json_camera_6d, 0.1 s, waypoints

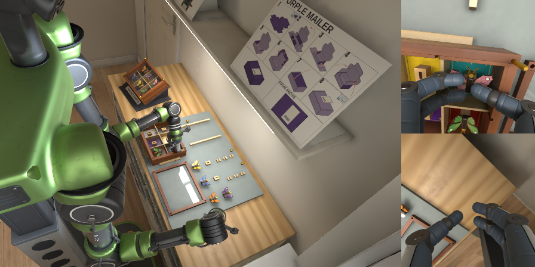R 39 384 1030, -11 65 75, -33 69 -64, 14, tips 0 -16 146, 12 15 147, -12 15 147. L -142 73 1430, -14 62 77, 42 74 -51, 7, tips 0 12 127, 12 -13 131, -12 -10 129. Base. Camera 1982, 11 -65 -75
{"right": {"position": [0.039, 0.384, 1.030], "rotation": [0.937, 0.319, -0.142, -0.332, 0.689, -0.645], "gripper": 0.014, "thumb": [0.000, -0.016, 0.146], "index": [0.012, 0.015, 0.147], "middle": [-0.012, 0.015, 0.147]}, "left": {"position": [-0.142, 0.073, 1.430], "rotation": [0.894, -0.257, 0.367, 0.425, 0.745, -0.515], "gripper": 0.007, "thumb": [0.000, 0.012, 0.127], "index": [0.012, -0.013, 0.131], "middle": [-0.012, -0.010, 0.129]}, "base": [0.000, 0.000, 0.000]}

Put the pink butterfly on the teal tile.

{"right": {"position": [0.040, 0.385, 1.029], "rotation": [0.938, 0.316, -0.144, -0.331, 0.689, -0.645], "gripper": 0.014, "thumb": [0.000, -0.016, 0.146], "index": [0.012, 0.014, 0.147], "middle": [-0.012, 0.014, 0.147]}, "left": {"position": [-0.138, 0.063, 1.415], "rotation": [0.894, -0.256, 0.368, 0.424, 0.747, -0.511], "gripper": 0.018, "thumb": [0.000, 0.021, 0.131], "index": [0.012, -0.015, 0.131], "middle": [-0.012, -0.014, 0.130]}, "base": [0.000, 0.000, 0.000]}
